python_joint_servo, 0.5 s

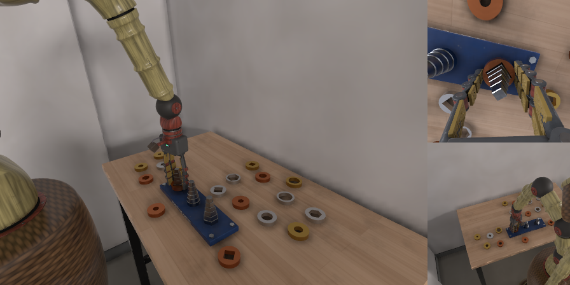R joints 7 19 36 103 1 22 -5, 504 -52 51, -1 1 -100, 5 100 1, 56. Torso joints 323. Base. Camera 3 -643 533, 70 58 -41, 62 -79 -6
arm.servo_j([0.115, 0.334, 0.629, 1.795, 0.017, 0.387, -0.082])
arm.gripper.move(0.056)
torso.move(0.323)
base.move(0.000, 0.000, 0.000)

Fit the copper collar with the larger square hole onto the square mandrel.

arm.servo_j([0.112, 0.352, 0.638, 1.786, 0.013, 0.370, -0.077])
arm.gripper.move(0.067)
